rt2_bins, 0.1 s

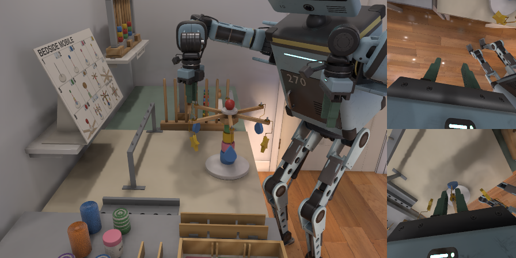R 541 -185 254, 0 0 -100, -92 -39 0, 19. L 413 301 316, -1 0 -100, -65 -76 1, 50. Base. Camera 1137 737 653, -49 -75 -43, -83 55 -1

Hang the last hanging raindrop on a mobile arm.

0 125 125 145 138 132 121 128 128 128 128 128 128 128 139 128 128 128
